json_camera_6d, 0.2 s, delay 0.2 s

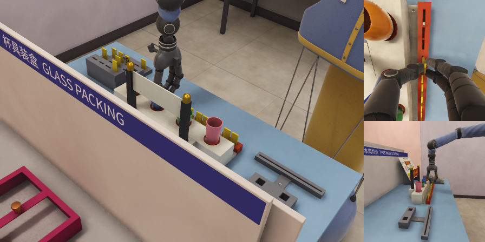R -55 -118 1435, -4 74 67, 68 -47 56, 0, tips 0 -11 176, 15 12 177, -15 11 178. Base. Camera 942, 6 -75 -65
{"arm": {"position": [-0.055, -0.118, 1.435], "rotation": [-0.735, -0.477, 0.482, 0.677, -0.471, 0.565], "gripper": 0.000, "thumb": [0.000, -0.011, 0.176], "index": [0.015, 0.012, 0.177], "middle": [-0.015, 0.011, 0.178]}, "base": [0.000, 0.000, 0.000]}

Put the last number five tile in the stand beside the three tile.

{"arm": {"position": [-0.057, -0.109, 1.441], "rotation": [-0.734, -0.476, 0.483, 0.677, -0.469, 0.567], "gripper": 0.000, "thumb": [0.000, -0.002, 0.172], "index": [0.015, 0.006, 0.175], "middle": [-0.015, 0.006, 0.175]}, "base": [0.000, 0.000, 0.000]}
